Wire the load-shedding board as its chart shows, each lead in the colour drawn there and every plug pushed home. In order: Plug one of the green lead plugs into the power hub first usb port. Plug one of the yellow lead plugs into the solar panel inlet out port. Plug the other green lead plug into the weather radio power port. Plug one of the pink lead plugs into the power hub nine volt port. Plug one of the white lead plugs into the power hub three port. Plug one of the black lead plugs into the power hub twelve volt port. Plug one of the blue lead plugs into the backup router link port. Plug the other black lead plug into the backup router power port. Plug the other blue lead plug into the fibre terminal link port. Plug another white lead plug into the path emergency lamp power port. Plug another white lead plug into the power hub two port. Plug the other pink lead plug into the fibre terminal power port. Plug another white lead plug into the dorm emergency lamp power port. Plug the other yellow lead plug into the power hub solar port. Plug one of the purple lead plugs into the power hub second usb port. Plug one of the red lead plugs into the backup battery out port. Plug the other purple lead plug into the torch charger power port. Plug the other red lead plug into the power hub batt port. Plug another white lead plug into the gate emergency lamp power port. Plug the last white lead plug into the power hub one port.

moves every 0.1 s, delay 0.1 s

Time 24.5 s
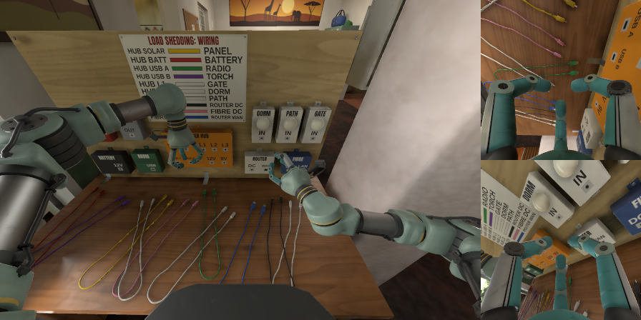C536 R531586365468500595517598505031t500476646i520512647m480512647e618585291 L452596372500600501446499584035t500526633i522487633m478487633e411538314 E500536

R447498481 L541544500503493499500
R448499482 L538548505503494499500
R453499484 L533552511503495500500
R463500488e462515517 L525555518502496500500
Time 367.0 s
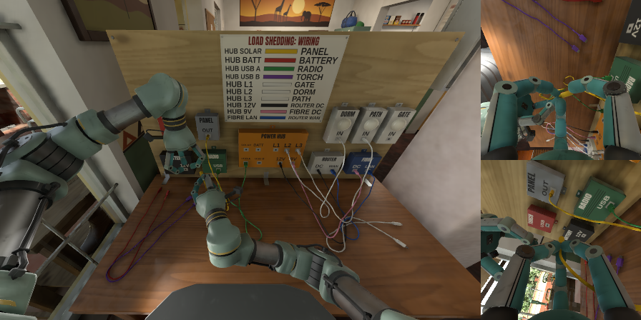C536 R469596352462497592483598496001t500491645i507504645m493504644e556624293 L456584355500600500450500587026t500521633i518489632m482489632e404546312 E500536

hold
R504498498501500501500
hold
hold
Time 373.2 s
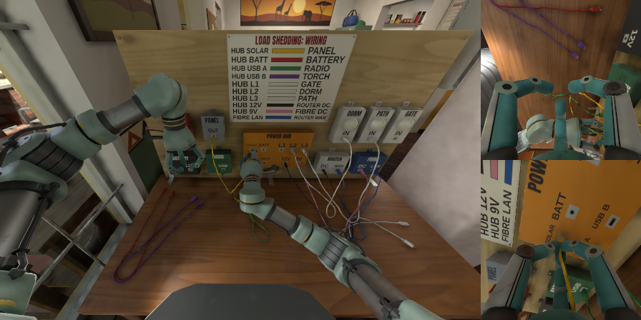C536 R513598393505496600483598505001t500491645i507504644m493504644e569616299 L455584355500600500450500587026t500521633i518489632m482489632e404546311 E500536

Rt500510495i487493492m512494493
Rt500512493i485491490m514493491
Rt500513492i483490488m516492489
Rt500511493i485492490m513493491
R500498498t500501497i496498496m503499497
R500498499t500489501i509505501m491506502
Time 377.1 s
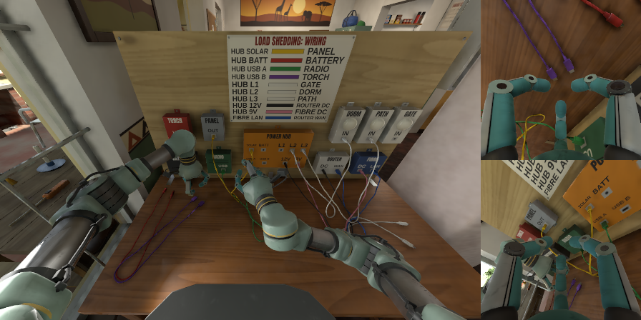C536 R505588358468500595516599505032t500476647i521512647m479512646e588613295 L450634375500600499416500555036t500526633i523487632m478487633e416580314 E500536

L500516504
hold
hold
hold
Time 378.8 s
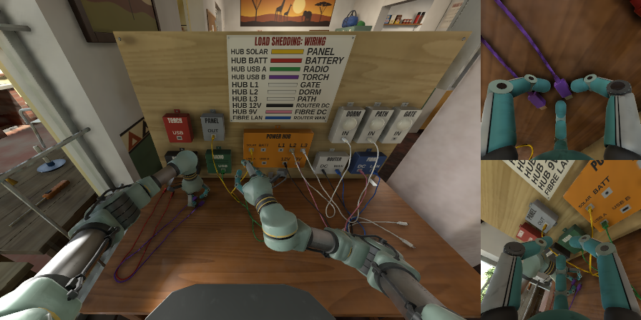C536 R505587358468500595516599506032t500476647i521512647m479512646e588613295 L447652377500600500417500556034t500525632i522487632m478487632e419589312 E500536

Lt500497501i496502501m504502501
Lm503502501
Lt500498501i496502501m503502501
Lt500502500i501500500m504503500
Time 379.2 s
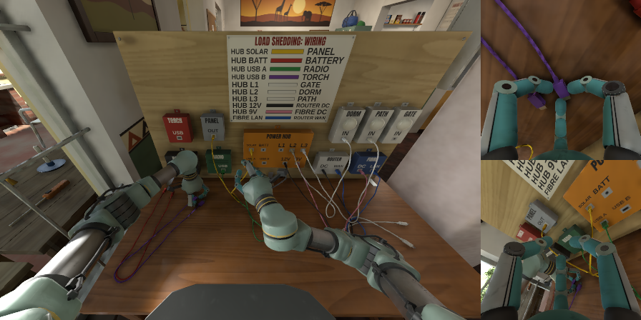C536 R505587358468500595516599506032t500476647i521512647m479512646e588613295 L447652377500600500417500556024t500520633i518489632m483490632e419589312 E500536

Lt500500499i499501499m501501499
Lt500497498i496503497m504503497
Lt500494497i492505496m506504496
Lt500493497i492505496m506504496
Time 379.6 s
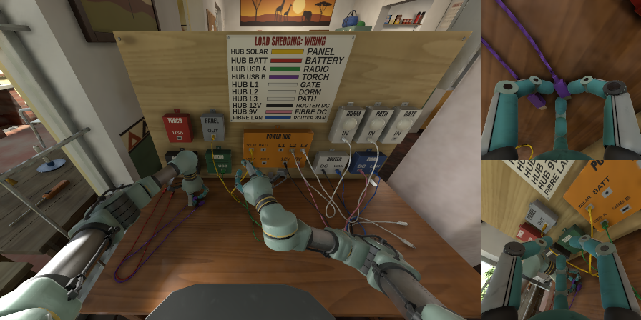C536 R505587358468500595516599506032t500476647i521512647m479512646e588613295 L447652377500600500417500556021t500520632i516490631m486491631e419589312 E500536

Lm505504497
Li496506497
hold
L501500498
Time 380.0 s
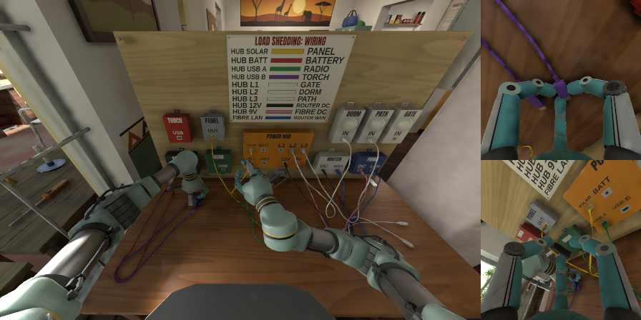C536 R505587358468500595516599506032t500476647i521512647m479512646e588613295 L447652377500600500417500555017t500519631i513491631m488492630e419589312 E500536

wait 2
L501494498i497507497m503505498
L501487497
L500476494500496500500t500493497i498508497
L500466489501492500500
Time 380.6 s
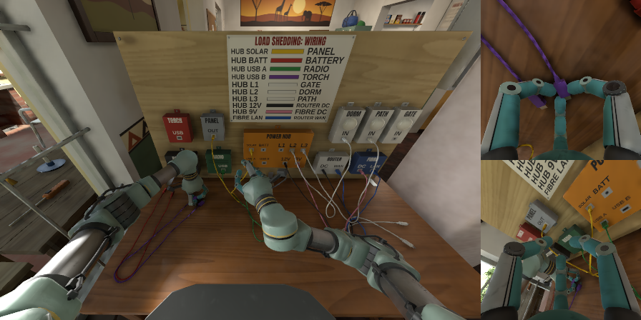C536 R505588358468500595516599505032t500476647i521512647m479512646e588613295 L448650377500600500417500555017t500519632i513491631m488492631e418587312 E500536

L500454483501486500500
R499498497 L501445478500481500500
R492498494499499502500 L505438476500475500500
R483498489497498506500 L510437475500471501500m501505498
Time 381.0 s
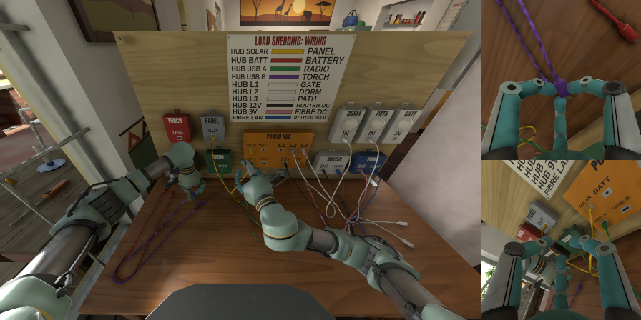C536 R505587357468500595516599506032t500476647i521512647m479512646e588613295 L448637372500600501410499543017t500519632i513492631m488492631e411582311 E500536

R471497482495496511500 L516439477500467501500
R462496476494495514500 L521442480500464501500
R455496471493494517500 L526447483500462500500
R451498470493494518500e452521495 L528452485500462500500
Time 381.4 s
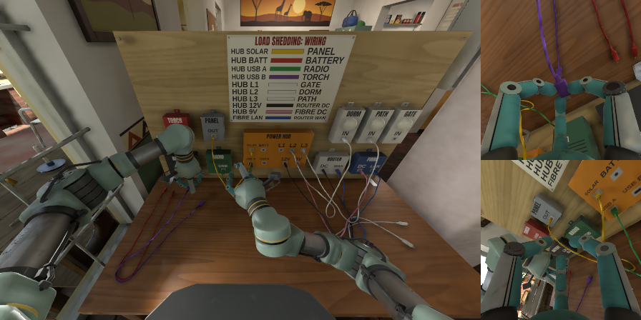C536 R494587351464501593503600500032t500476647i521512647m479512646e576619294 L453615364498600502400498502017t500520632i513492631m488492631e406563313 E500536

R453505474494494515500e456518492 L528457486500464500500
R458512481496496512500e465515491 L527461487500467501500t500492496m500505499
R468516489e477511491 L522468490500473501500
R478516495e487507494 L517476493500480500500
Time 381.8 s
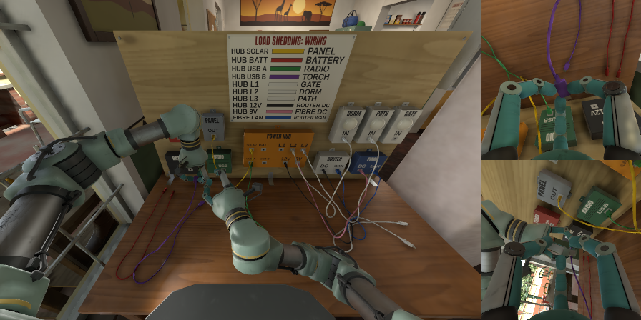C536 R480588344459501591488599494032t500476647i521512647m479512646e564624292 L461602360497600502406498466017t500520632i513492631m488492631e409551315 E500536

R489511498500499501500 L510486495500488500500
L505493497500494500500
hold
L501498499
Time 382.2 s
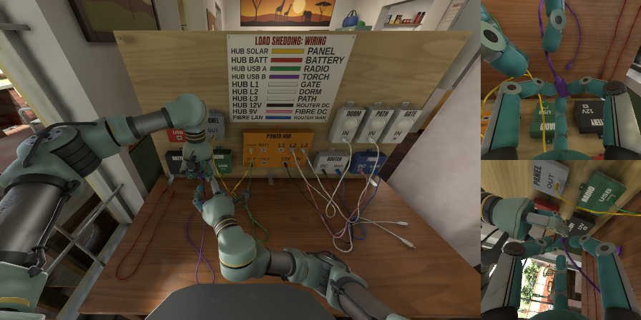C536 R474593343458500591485599493032t500476647i521512647m479512646e561626290 L465596359496600501414498449017t500520632i513492631m488492631e412545316 E500536

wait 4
R501499499
hold
hold
R495502503t500505500i496497500m504498500 Lt500492495i499507497m500506499
R489505507501501501500
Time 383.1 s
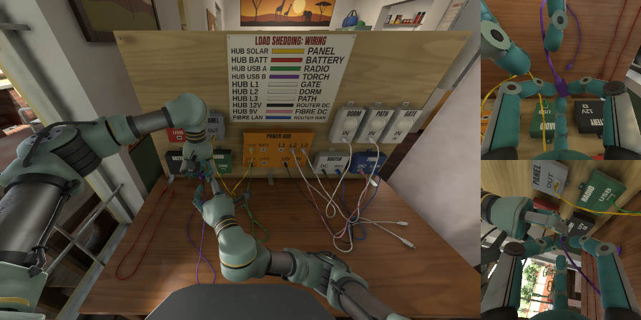C536 R474593343457500590485599493032t500476647i521512647m479512646e561626290 L466596359497600501414498449017t500520632i513492631m488492631e412544316 E500536

R485505511502501501500t500505500i496497500m504498500
R485505513502501501500t500503500i496498500m504497500
R488502513501501501500t500504498i495497498m504497498
R492500512t500501500i498499500m502499500
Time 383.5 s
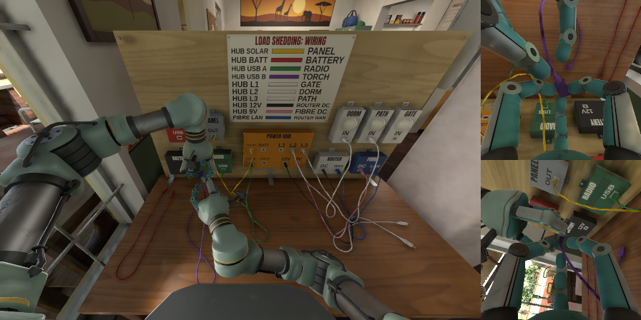C536 R469595347459498591484599495021t500482647i516509647m484509646e557625291 L466596359497600501414498449017t500520632i513492631m487493632e412544315 E500536

R496499508t500505498i494497497m505497497
Rt500499501i501501501m500500501
hold
R501498499t500501501i500499502m500500502
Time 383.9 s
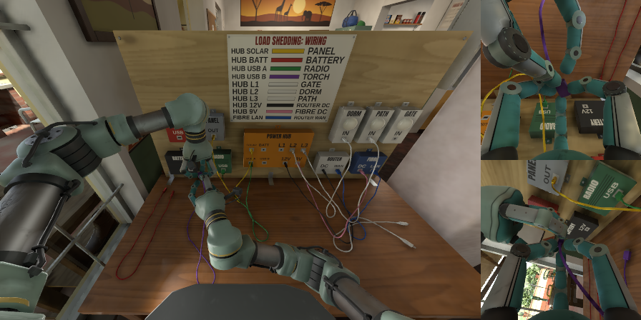C536 R468595350459498591483598495014t500485646i512507645m487508645e556624292 L466596359497600501414498449017t500520632i513492631m487493632e412544315 E500536

Rt500504501i497498501m503498501
Rt500505500i496497500m504498500
Rt500501499i498499499m501499499
Rt500505498i493496497m507496497
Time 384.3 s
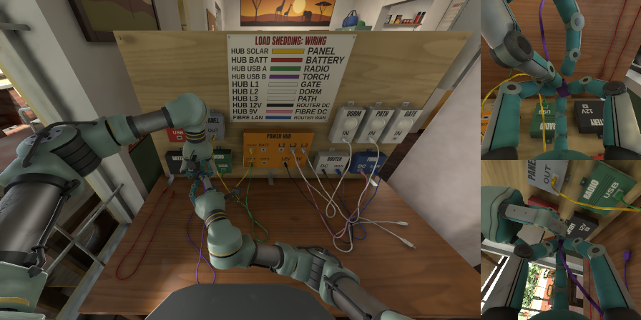C536 R468595350459498591483598495010t500488647i511506647m489507647e556624292 L466596359497600501414498449017t500520632i513492631m487493632e412544315 E500536

Rt500510495i487492492m513493493
Rt500515492i481489487m519489488
Rt500515492i482490488
R501499499t500509495i488493493m509495494
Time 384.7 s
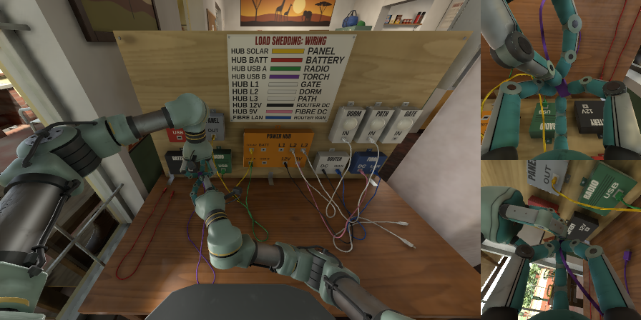C536 R468595350459498591483598495001t500490645i507504645m494503644e556624292 L466596359497600501414498449017t500520632i513492631m488493632e412544315 E500536

R500499501
R499499503
hold
Rt500510495i487492492m510494494
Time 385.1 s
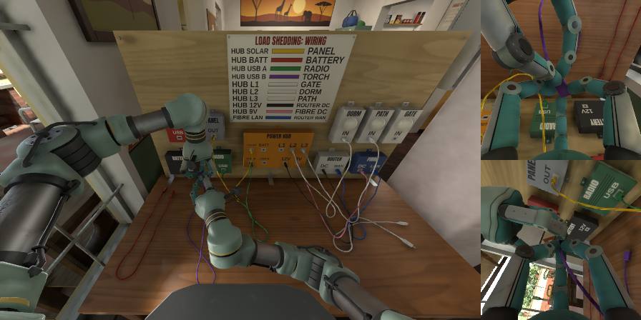C536 R467595351459498591483598495001t500490645i507504645m494504644e556624293 L465596359496600501414498449017t500520632i513492631m487493632e412544315 E500536

R500498501t500512494i485491490m512493492
Rt500513493i483490489m514492491
Rt500514493i483490488m515491490
hold
hold
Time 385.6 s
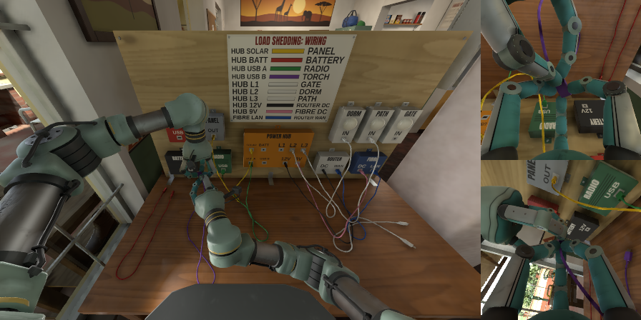C536 R467595351459498591483598495001t500491645i507505645m494504644e556624293 L465596359496600501414497449017t500520632i513492631m487493632e412544315 E500536

Rt500512493i485491489m513492491
Rt500504497i494496495m504497496 Lt500491494i500507498m502505497
Rt500495500i504502500m494503501
Rt500492502i508504502m490505503
Rt500491502i509505503m489506504
Rt500494501i509505502
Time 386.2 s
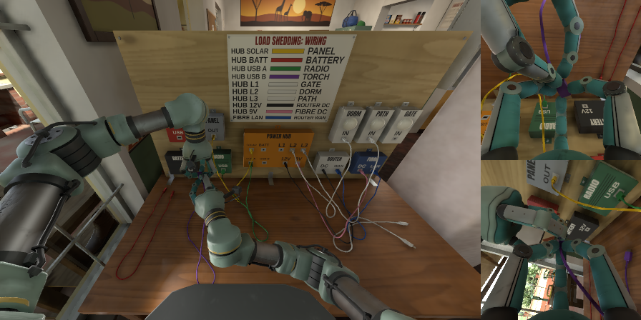C536 R467595351459498591483598495011t500485646i511506645m488507645e556624293 L465596359497600501414498449017t500520632i513491631m487493631e412544315 E500536

Rt500498500m497502501
Ri501500500
R502499497t500499500i501500500m499500499
R504499492i499500500
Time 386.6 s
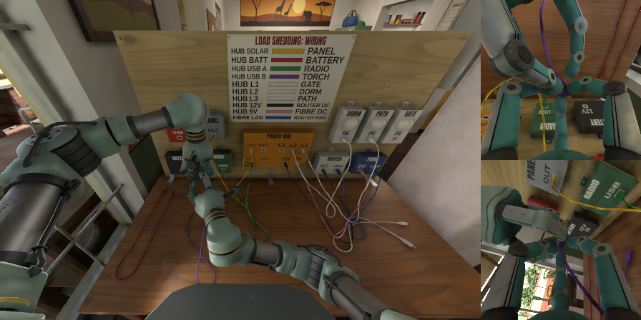C536 R467595351459498591483598495023t500481647i518510647m483510647e556624293 L466596359497600501414498449017t500520632i513492632m487493631e412544315 E500536

R506499488
R507499486
R506499488
hold
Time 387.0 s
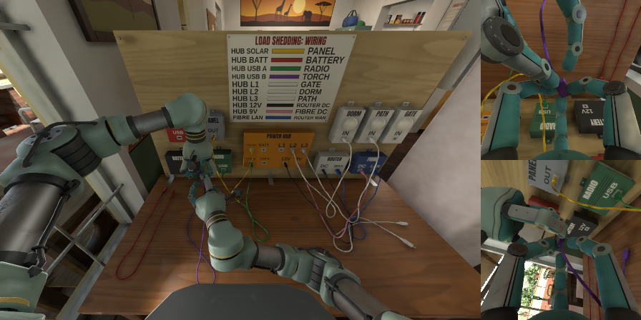C536 R469595348459498591483598495024t500480647i517510647m483510646e557625291 L466596359497600501414498449017t500520632i513492632m487493631e412544315 E500536

hold
hold
hold
R498498501t500502499i498498499m501500499
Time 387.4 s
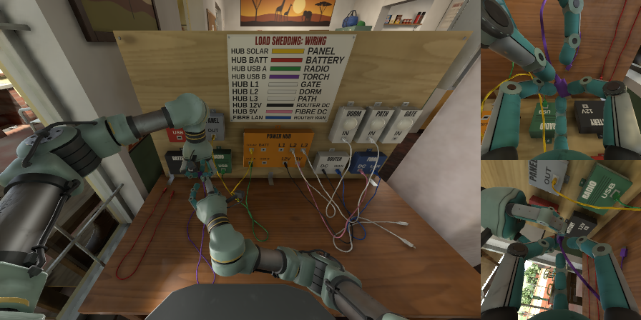C536 R469596347459498591483598495024t500480647i517510647m483510646e557626290 L466596359497600501414498449017t500519632i514492632m488493631e412544315 E500536

R496498503500499500500t500507497i492495496m508496497
R494497505t500502500i498498499m501500500
R494497505t500506498i492496496m507496497
R496497503500499500500t500498502i502501502m499501502
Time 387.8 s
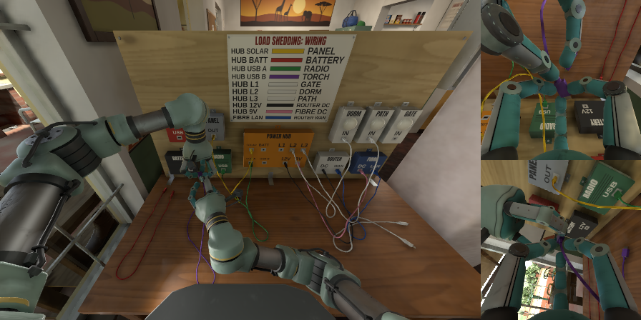C536 R468595348458498591483598494015t500484645i513507645m486508645e556625292 L466596359497600501414498449017t500519632i514492632m488493631e412544316 E500536

Rt500502499i497498499m504498499
Rt500497502i504502503m497502503 Li498506497m500506498
Rt500502501i500500502m501500501
Rt500502501i499499501m502499501
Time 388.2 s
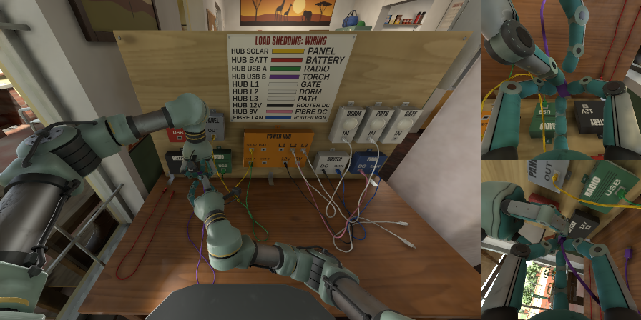C536 R467595349458498591484598494014t500485646i512507645m487507646e556624292 L466596359497600501414498449017t500519632i514492632m488493631e412544315 E500536

R501499499t500505500i497498500
Rt500502499i498499499m502499499
Rt500506497i491495496m508495496
Rt500511494i484491491m514491491
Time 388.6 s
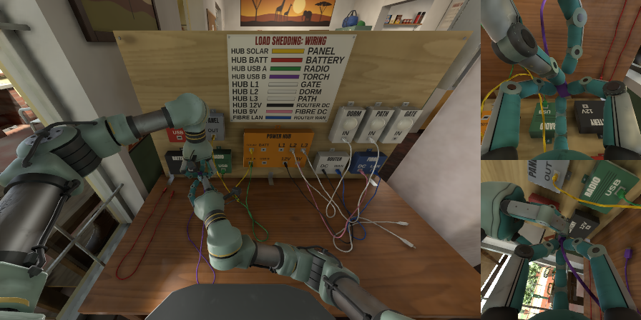C536 R467595349458498591484598494009t500488646i511506646m489506646e556624292 L466596359497600501414498449017t500519632i514492632m487493631e412544315 E500536

Rt500514492i480489487m518489488
Rt500508496i488493493m507496495
R500498499t500503499i495496497m500500501
R499498501t500502500i497497498m499501501
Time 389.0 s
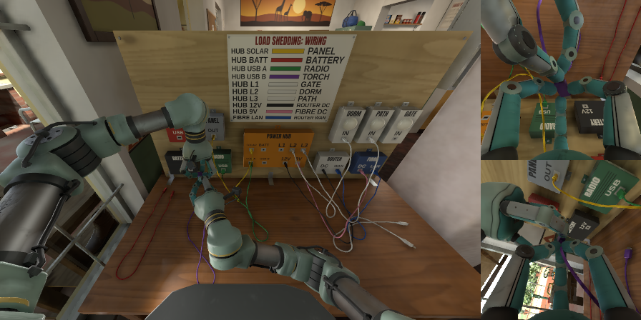C536 R467595349458498591484598494000t500491644i507505645m497502642e556624292 L466596359497600501414498449017t500519632i514492632m488493631e412544315 E500536

R498498503
Ri495496497
Rt500504498i494496497m502499499
Rt500505497i493495496m503498498
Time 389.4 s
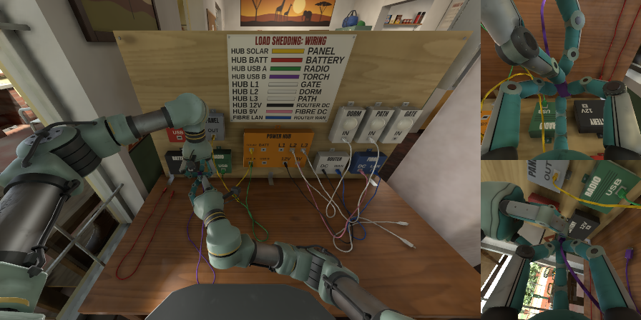C536 R466595350458498591484598494001t500491645i508506645m495503643e555624293 L465596359496600501414497449017t500519632i513492632m487493631e412544315 E500536

Rt500506497i492494495m504497497
Ri491494495m505497497
Rt500507497i490493494m506496497
Rt500508496i489493493m507496496
Rt500509496i488492493
Rt500507496i490493493m506497496
Rt500500499i497497498m498501500
Rt500493501i505501501m490505503
Rt500491502i508503502m488507504
Rt500491502i508503502
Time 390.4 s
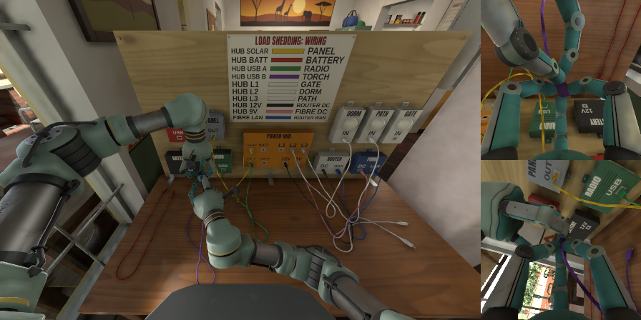C536 R466595350458498591483598494003t500490645i509506645m494503643e555624293 L465596359496600501414498449017t500519632i513492632m487493631e412544315 E500536

Rt500495501i508503502
Rt500499500
Ri501501500
R502499497t500499500i501501500m498501500
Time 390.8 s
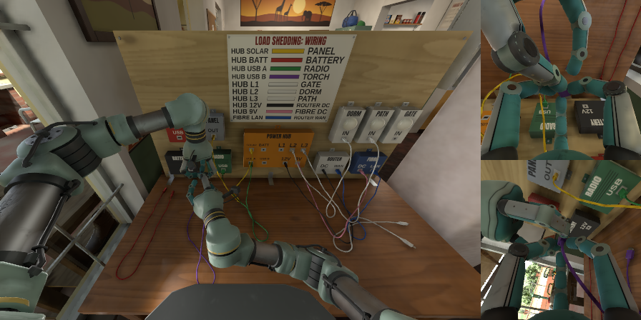C536 R466595350458498591483598494021t500482647i517510647m485509646e555624293 L466596359497600501414498449017t500519632i513492632m487493631e412544315 E500536

R504499493t500498500
R506499489
R507499487
R506499489m499500500
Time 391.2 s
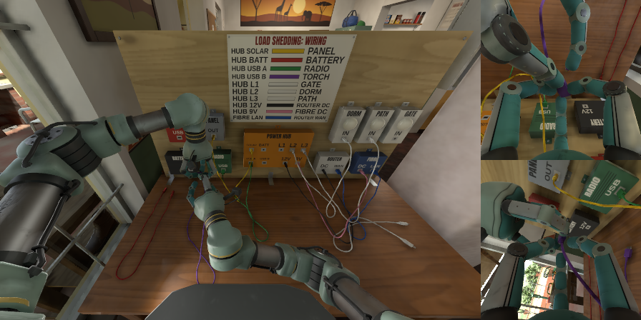C536 R467595348458498591484598494024t500480647i518510647m483510646e556625291 L466596359497600501414498449017t500519632i513492632m487493631e412544315 E500536

hold
hold
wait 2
R500498502t500502499i497498498m502499499
R499498505t500507497i490494495m509495496
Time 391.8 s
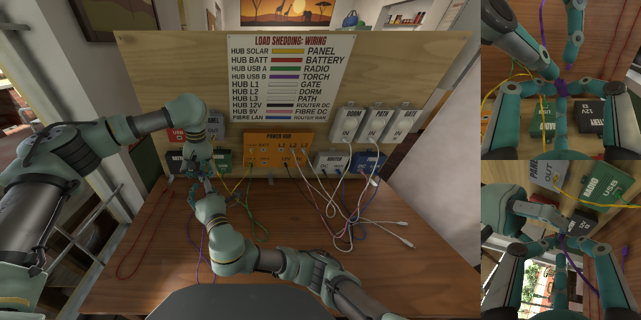C536 R468595346458498591484598494025t500480647i518510647m483510646e557626291 L466596359497600501414498449017t500519632i513492632m487493631e412544315 E500536

R499498508500499500500t500502499i496498498m503499499
R499498508t500506497i492495496m508495496
R500498506t500510496i487493493m512493493
Rt500498501i502501501m499501501
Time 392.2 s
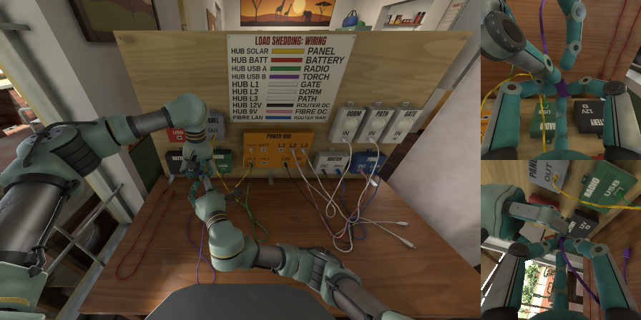C536 R467595349457498590484598494010t500486644i510506643m490506643e557624293 L466596359497600501414498449017t500519632i513492632m487493631e412544315 E500536

Rt500501501i498499500m502499500
Rt500495503i504502503m494503504
Rt500504499i495497499m504498499
Rt500510495i488493493m511493493
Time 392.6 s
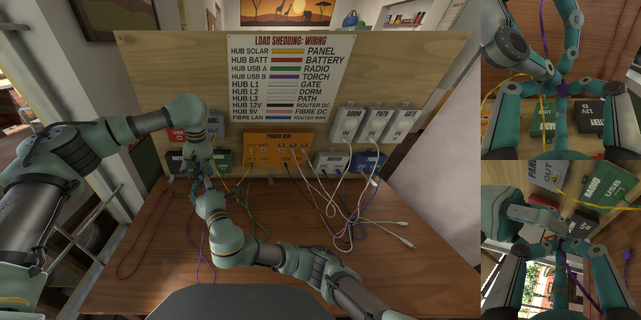C536 R467595350457498590484598494008t500486645i509505644m491505644e557624293 L466596359497600501414498449017t500519632i513492631m487493631e412544315 E500536

Rt500502502i501500503m500500503
Rt500497503i506504503
Rt500500501i499499500m499501501
Rt500504498i494496497m505497497
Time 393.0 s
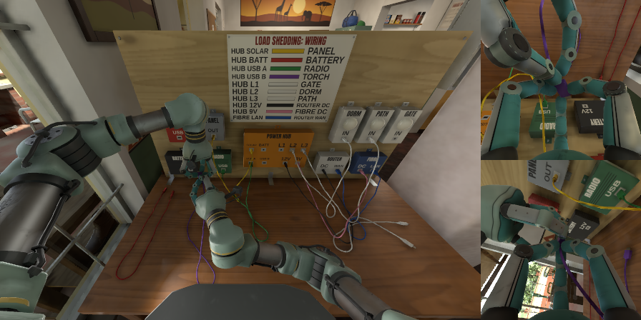C536 R467595350457498590484598494007t500488646i510506646m492505646e557624293 L466596359497600501414498449017t500519632i513492631m487493631e412544315 E500536

R499498501t500506497i491495496m506496496
R498498503m506497497
Rt500506497i492495496m506497497
Ri491495495m507496496
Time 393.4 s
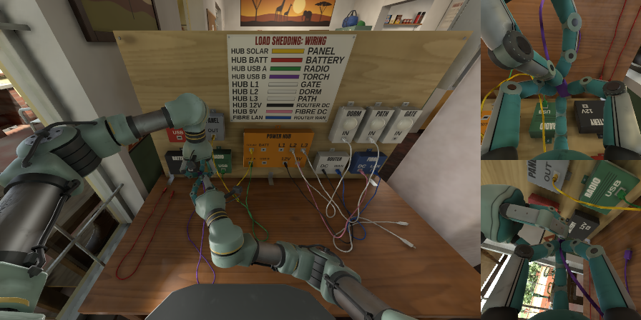C536 R467595350457498590484598494001t500490645i508504645m494503644e557623293 L465596359496600501414497449017t500519632i513492631m487493631e412544315 E500536

Rt500507497i490494495
Rt500508496i489494494m508496495
Rt500509496i488493493m509495494
Rt500509495i487493492m510494493
Rt500510495i486492492m511494493
Rt500511494i485492491m512493492
Rt500512494i484491490m513493491 Lt500496497i499503498m500503499
Rt500513493i483490489m514492490 Lt500499500i499500500m501500500
Lt500502500i501499500m499499500
Rm515492490 Lt500503500i503499500m498499500
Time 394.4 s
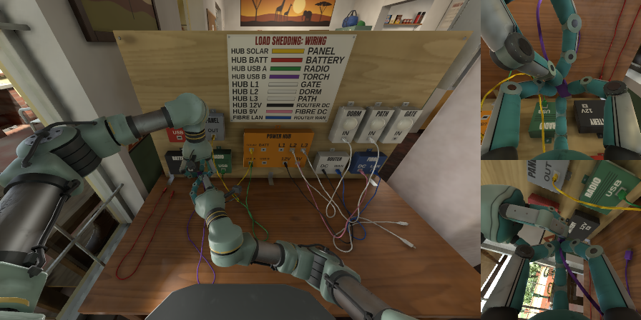C536 R467595351457498590484598494000t500490645i507504644m495503644e557623293 L465596359496600501414497449019t500520632i513491631m486492632e412544315 E500536

Rt500512493m514492490 Lt500504500i505498500m496499500
Rt500508495i488493493m509495494 Lt500503500m497499499
Rt500504498i493496497m504498498 Lt500503499m497499499
R501499499t500502499i495498498m502500499 Lt500501500i502499500m498498500
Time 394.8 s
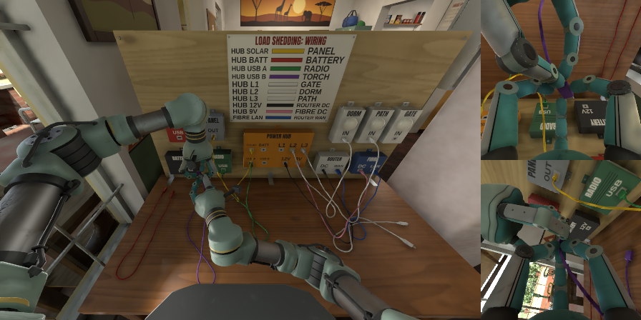C536 R467595351457498590484598494000t500490645i508504645m495502644e556623293 L466596359497600501414498449026t500524632i517490631m483491631e412544315 E500536

Rt500503499 Lt500499501i503499501m497498501
hold
Rm503499499
Lm499499501
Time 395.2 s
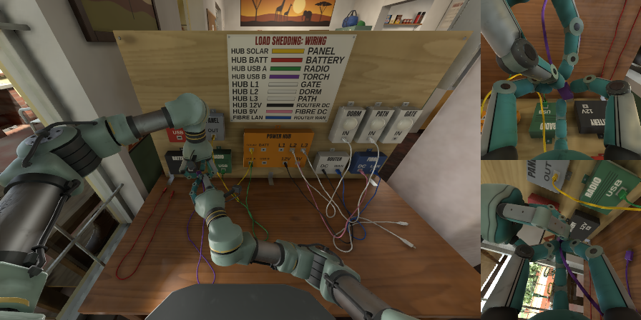C536 R467595351457498590484598494002t500490646i508505645m494503644e557623293 L466596359497600501414498449030t500524633i520489632m480489632e412544315 E500536

hold
hold
L500494504
Rt500504498 L499487510
L500474513500501500500
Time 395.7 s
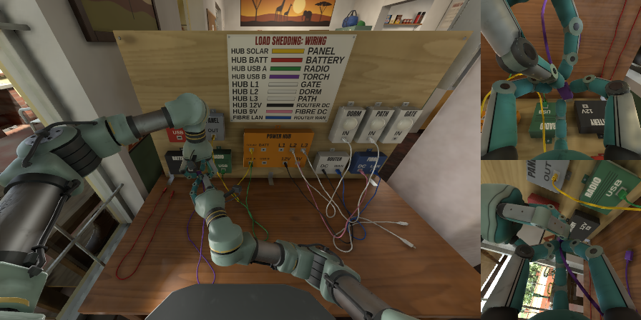C536 R467595351457498590484598494002t500489646i508505645m494503645e557623293 L465595360497600501414497449031t500524633i520489632m480488633e413544316 E500536

L501464512500503500500
R501498499m503498498 L498463508500513500500
R502498499 L494469504500524500500
R510498500500501500500 L490480501500532500500
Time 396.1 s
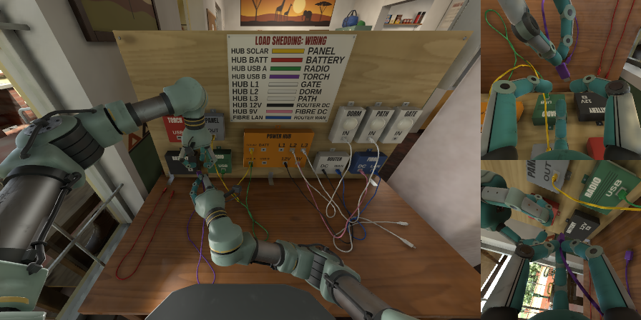C536 R467595351457498590484598494002t500490646i508505645m494503645e557623293 L465586364497600501412497453031t500524633i520489632m480488633e416538316 E500536

R520497501501502499500 L488487500499535499500
R535497503501504498500 L488493500499536499500
R546496504501506498500 L489494500499537500500
R555495505501507498500 L490495499500537500500
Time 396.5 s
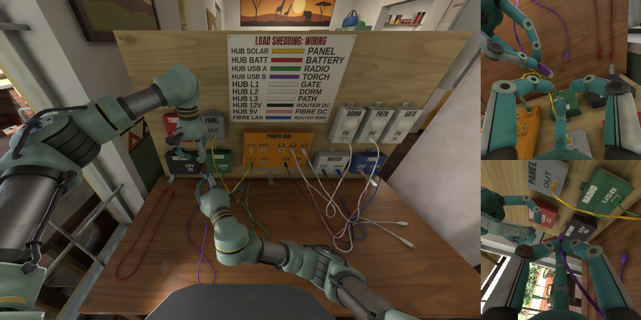C536 R475595352459498591485599495002t500490646i508505645m494503644e564624292 L461581365498600501400498496031t500524633i520489632m480488633e414540315 E500536

R560495505501508498500 L489494498500537500500
R563495505501508497500e547494493 L489494498499536500500
R563496506502509497500e548491492 L488494499499536500500e496503499
R562498509502509497500 L488494499499536500500e496499498
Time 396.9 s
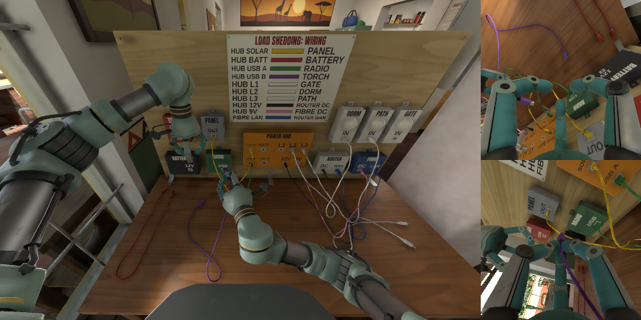C536 R495593354468499595488599497002t500490646i508505645m494503644e579622290 L457579364499600501408499539031t500524633i520489632m480488633e411542315 E500536

R560502512502510497500 L488494499499536500500e495495497
R555511518502512497500 L489494499500534499500e495495497
R550520524502513496500 L490494499500531499500e496497498
R542529529502514496500 L491496499500526500500e498500499
